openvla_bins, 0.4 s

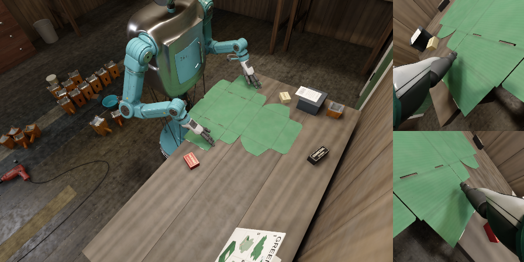R -6 32 1248, -5 56 83, 89 41 -22, 30, tips 55 104 74, 26 143 98, 4 155 100. L 307 -318 1487, -2 52 85, -68 -63 37, 30, tips 56 -104 74, 27 -143 98, 5 -155 99. Base. Camera 1804, -9 -61 -79

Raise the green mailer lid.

124 125 129 128 128 128 76 128 128 128 129 128 128 128 128 128 122 124 130 128 128 128 79 128 128 128 128 128 128 127 129 130 128 128 128
